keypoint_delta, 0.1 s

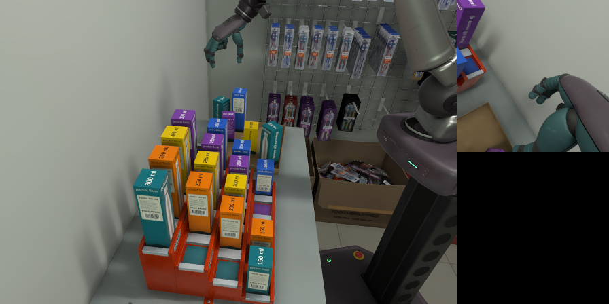R -5 336 958, 0 99 12, -97 3 -25, 72, tips 15 3 124, 24 90 126, 6 90 125, -10 41 66, -21 39 59. Base. Camera 721, 1 59 81, 100 -1 0

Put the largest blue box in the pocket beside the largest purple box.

R516532566510502479496501505t500500500i500500500m500500500r500500500l500500500
